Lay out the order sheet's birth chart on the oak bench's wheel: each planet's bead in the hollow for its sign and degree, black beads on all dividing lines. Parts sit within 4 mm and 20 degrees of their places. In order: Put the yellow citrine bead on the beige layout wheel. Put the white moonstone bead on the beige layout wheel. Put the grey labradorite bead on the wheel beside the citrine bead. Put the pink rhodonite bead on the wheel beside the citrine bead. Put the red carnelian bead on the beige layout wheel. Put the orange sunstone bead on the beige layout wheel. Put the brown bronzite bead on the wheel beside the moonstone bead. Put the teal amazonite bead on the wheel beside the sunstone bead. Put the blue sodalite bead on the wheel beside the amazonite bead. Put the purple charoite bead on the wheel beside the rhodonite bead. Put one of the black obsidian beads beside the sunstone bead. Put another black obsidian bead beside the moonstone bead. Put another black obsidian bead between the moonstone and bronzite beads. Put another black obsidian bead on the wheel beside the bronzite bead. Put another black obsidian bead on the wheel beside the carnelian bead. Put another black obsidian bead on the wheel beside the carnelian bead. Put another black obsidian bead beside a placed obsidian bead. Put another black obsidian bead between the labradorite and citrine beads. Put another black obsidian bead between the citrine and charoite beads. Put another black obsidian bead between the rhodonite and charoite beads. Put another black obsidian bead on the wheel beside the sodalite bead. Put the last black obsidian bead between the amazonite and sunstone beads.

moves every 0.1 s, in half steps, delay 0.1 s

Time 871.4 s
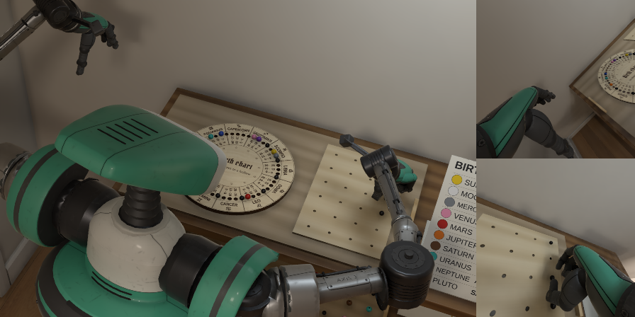C546 R607846554500600500571500570011t517529606i517566608m506543574r490540566l479539559e588784451 L435782597499600500446500416096t515512623i521394624m504394625r487393622l472396602e362778537

hold
hold
hold
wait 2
R498506501
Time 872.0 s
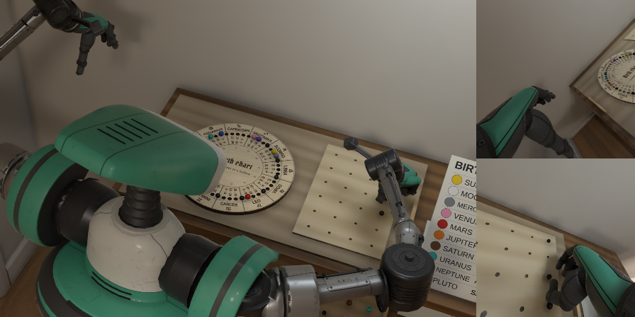C546 R608847553500600500571500570011t517529606i517566608m506543574r490540566l479539559e588784451 L435782597499600500445500416096t515512623i521394624m504394625r487393622l472396602e362778537

R497516502
R496524501
R497524502t500503500i500497500
R498518501t500505500i500495500
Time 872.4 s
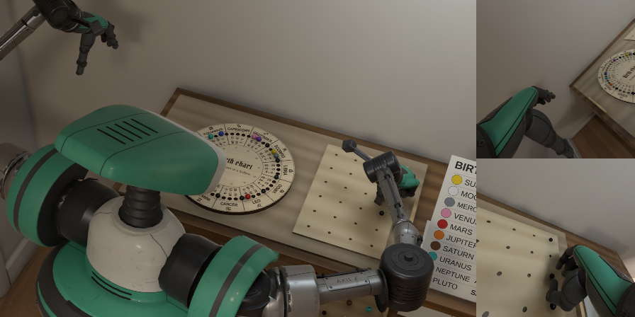C546 R608849554500600500571500570011t517529606i517566608m506543574r490540566l479539559e588785452 L435782597499600500445500416096t515512623i521394624m504394625r487393622l472396602e362778537

R500510500
Ri501495500
R502500499i501495500
Rt500501500i501495500
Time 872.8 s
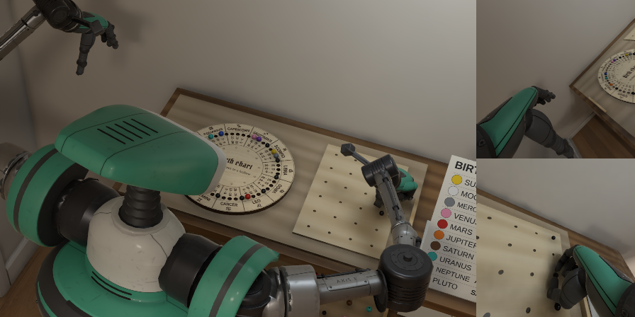C546 R607852554500600500571500570003t517533606i518560608m506543574r490540566l479539559e588786452 L435782597499600500445500416096t515512623i521394624m504394625r487393622l472396602e362778537

Rt500502500i500495500
Rt500503500i500499500
Rt500500499i500499499
Rt501501498i501497498m500500498r500501498l500500498
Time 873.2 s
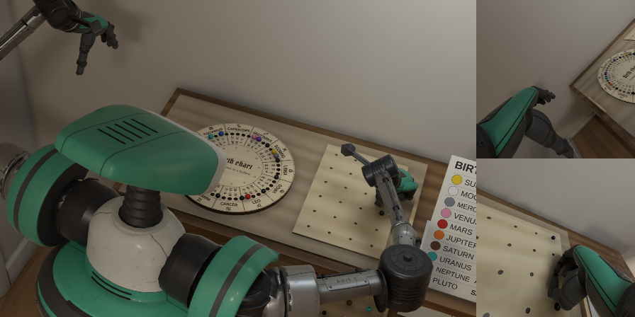C546 R607852554500600500571500570000t517535607i518557609m506543574r490540566l479539559e588786452 L435782597499600500445500416096t515512623i521394624m504394625r487393622l472396602e362778537

Rm500500497r500500497
Rt500502499m500500497l501500497
R499492498i500497499m500500497r500500497
R499480498m500500497r500500497l501501498
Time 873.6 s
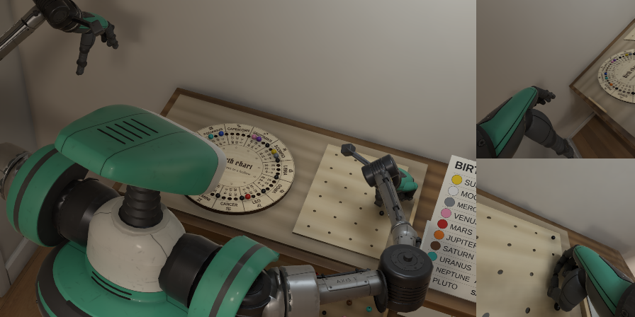C546 R607852554500600500571500570000t518534606i519556608m506543572r490540563l479539557e588786452 L435782597499600500445500416096t515512623i521394624m504394625r487393622l472396602e362778537

R494468502t500502499m500500497l500501498
R487462506500498500500m500500497r500501498
R473466517500496500500e498482511
R456474528500494500500e494484523
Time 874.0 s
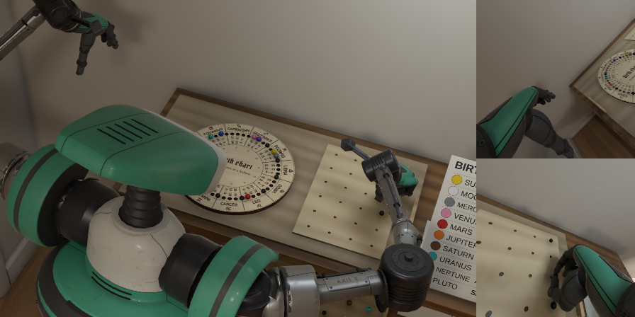C546 R606847554500600500571500571000t518534606i519556608m506543568r490540561l479540555e588785452 L435782597499600500446500416096t515512623i521394624m504394625r487393622l472396602e362778537

R435484540500492500500m500500501e491490536
R416492551500490500500e487496551
R404498558500488500500e483500559
R399500561500488500500e477502565
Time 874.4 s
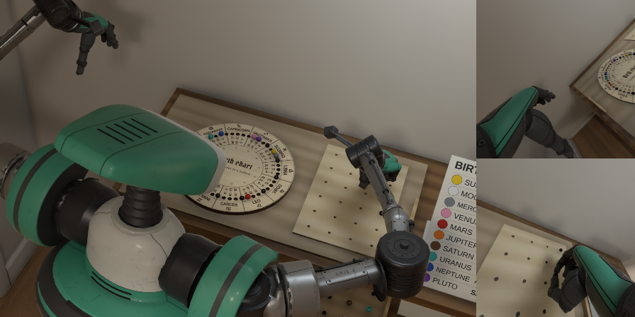C546 R595843561500600500567500574000t518534606i519556608m506543568r490541560l479540555e586782458 L435782597499600500446500416096t515512623i521394624m504394625r487393622l472396602e362778537

R402498562500488500500e473500566
R400500560500488500500e468500566
R400500560500486500500e464502567
R400500560500486500500e458502569
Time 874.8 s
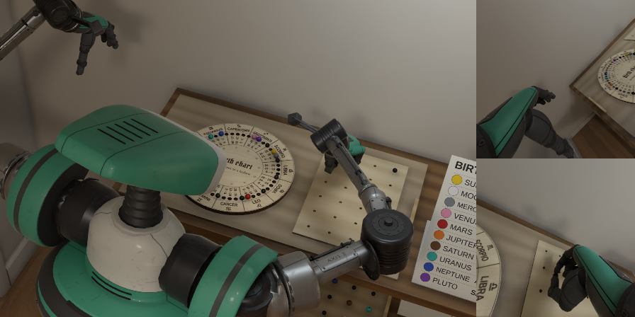C546 R575843574500600500561500579000t518534606i519556608m506543568r490541560l479540555e581782471 L435782597499600500446500416096t515512623i521394624m504394625r487393622l472396602e362779537

R402500562500488500500e452504568
R400498560500488500500e447504567
R400498560500488500500e443504565
R402498559503488500500e437504564
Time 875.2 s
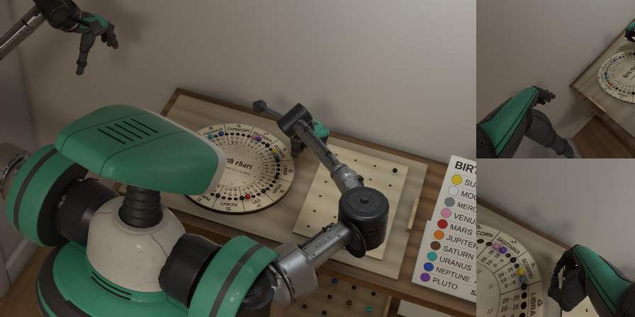C546 R555843586500600499553501585000t518534606i519556608m506543568r490541560l479540555e571783485 L435782597499600500445500416096t515512623i521394624m504394625r487393622l472396602e362778537

R405502559503488500500e432508560
R410502556503488500500e430508557
R422506545500490500500
R441506534500494500500
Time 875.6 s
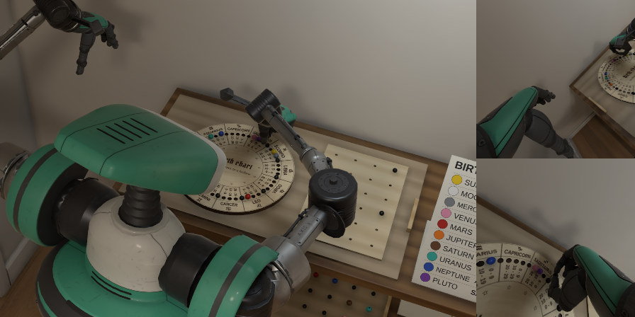C546 R536844598500600500546500589000t518534606i519556608m506543568r490541560l479540555e558784497 L435782597499600500446500416096t515512623i521394624m504394625r487393622l472396602e362778537

R461504525500496500500
R478504513t500501500
R489502505
R497502502503500500500
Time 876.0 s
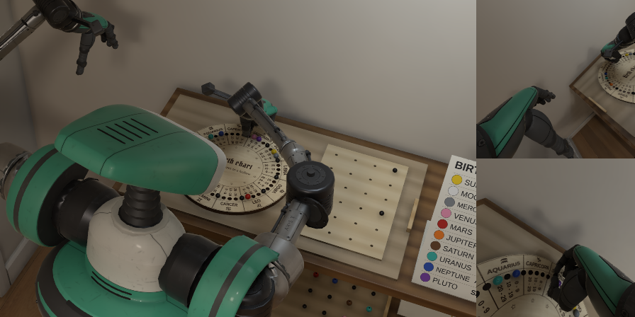C546 R526845603500600499543501590000t518534606i519556608m506543568r490541560l479540555e549786502 L435782597499600500446500416096t515512623i521394624m504394625r487393622l472396602e362778537

R498502501t500502499
hold
hold
R500498500
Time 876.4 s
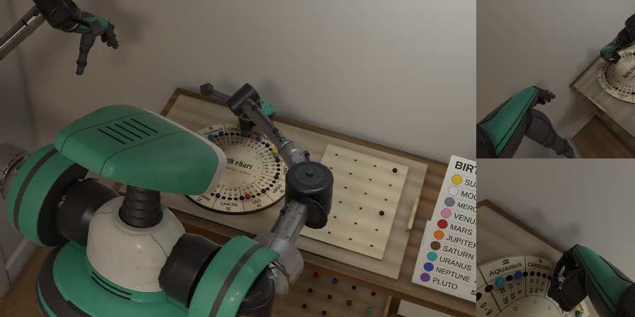C546 R526845604500600500543500590000t517534606i519556608m506543568r490541560l479540555e549786503 L435782597499600500445500416096t515512623i521394624m504394625r487393622l472396602e362778537

hold
hold
R500508500
R501516502
R503522500
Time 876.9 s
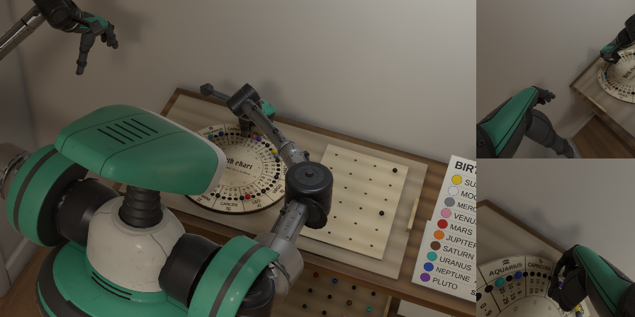C546 R526846604500600500543500590000t517534606i519556608m506543568r490541560l479540555e549786503 L435782597499600500445500416096t515512623i521394624m504394625r487393622l472396602e362778537

R503520500t500501500
R502516499i500499500
R500510500t500499500i500501500
R500504500t500499500i500502500
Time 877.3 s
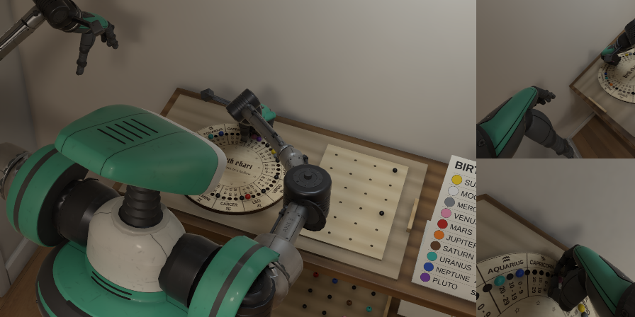C546 R526850604500600500543500590001t517534607i518556608m506543568r490541560l479540555e548789503 L435782597499600500446500416096t515512623i521394624m504394625r487393622l472396602e362778537

Rt500498500i500502500
Rt500497500i500503500
Rt500494500i499507500m500500501r500500501l500500501
Rt500496500i499507500m500500503r500500502l500500502
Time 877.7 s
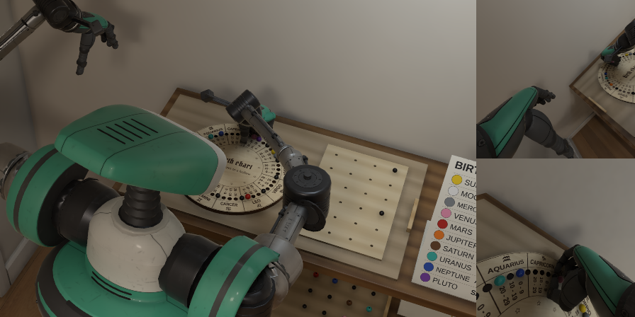C546 R526850604500600500543500590005t517531607i518559608m506543568r490541560l479540555e548789503 L435782597499600500445500416096t515512623i521394624m504394625r487393622l472396602e362778537

Rt500498500m500500505r500501503
Rr500500503l500500502
R500494500i500501499m500500503l500500502
R500484500r500500502
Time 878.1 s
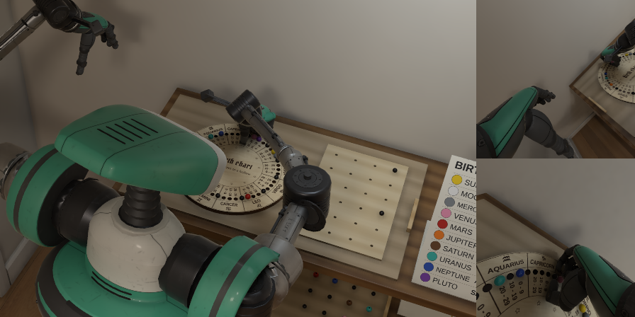C546 R526850604500600500543500590011t517528607i518565608m506543573r490541563l478540557e548789503 L435782597499600500445500416096t515512623i521394624m504394625r487393622l472396602e362778537

R504474495r500500502
R510470490l500500501
R525472480499498498500r500499501e532478483
R542476466e551478472
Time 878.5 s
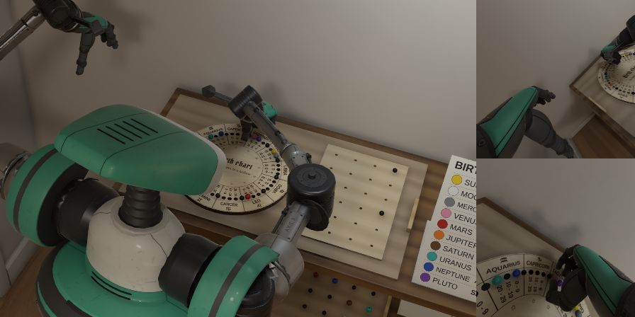C546 R528845602500600500542500591011t518528607i518566607m506543574r490541565l478540559e552786501 L435782597500600500445500416096t515512623i521394624m504394625r487393622l472396602e362778537

R563486451500496500500l501499501e572484452
R580494437e585492436
R592496429500496500500e585494426
R594500422498494501500e582496418
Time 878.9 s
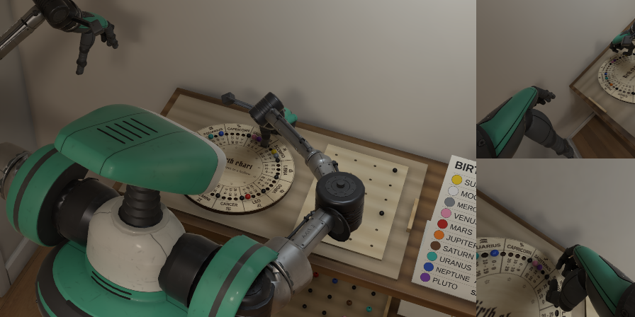C546 R541843593500600501541499591011t517528607i518566607m506543574r490540566l479539560e563784493 L435782597500600500445500416096t515512623i521394624m504394625r487393622l472396602e362778537

R595500423498494501500e573496412
R595500423498496501500e563498412
R595498423500496500500e555498411
R595500423500494500500e548498408
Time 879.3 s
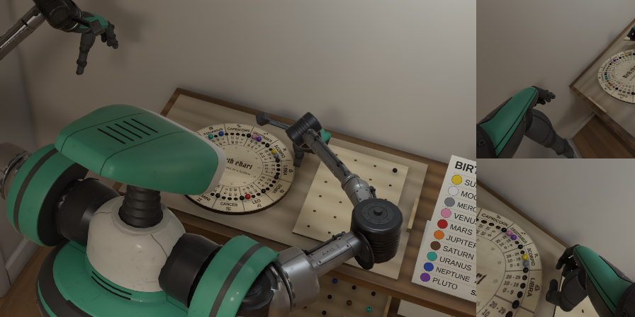C546 R560843578500600501538499593011t517528607i518566607m506543574r490540566l479539560e578783476 L435782597500600500445500416096t515512623i521394624m504394625r487393622l472396602e362778537

R595500423e539498409
R594500425498496501500e531500412
R594500425498496501500e524500412
R594500425500494500500e518502414
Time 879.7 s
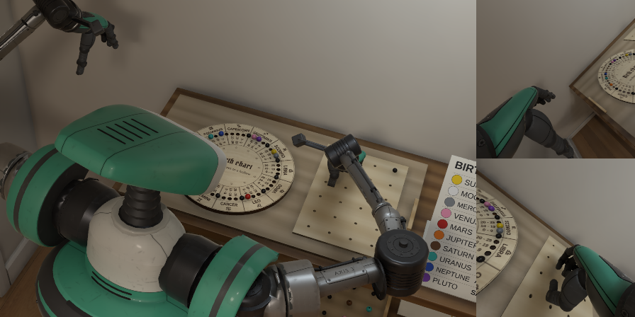C546 R578843562500600501535500594011t517528607i518566607m506543574r490540566l479539560e586783458 L435782597500600500445500416096t515512623i521394624m504394625r487393622l472396602e362778537

R592500429e513500420
R585506430500496500500
R574512441498496501500
R557514455
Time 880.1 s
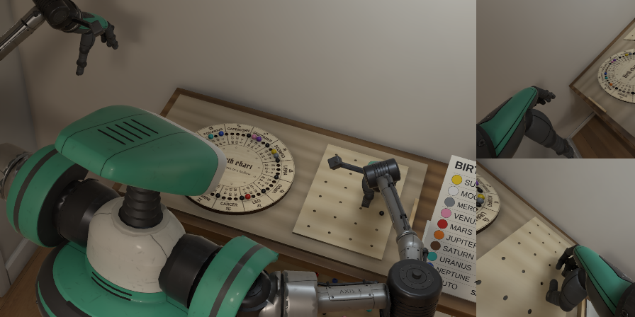C546 R596844548500600501532499595011t517528607i518566607m506543574r490540566l479539560e589783442 L435782597499600500446500416096t515512623i521394624m504394625r487393622l472396602e362779537

R537514472499498498500
R522510482
R511506492
R505502497
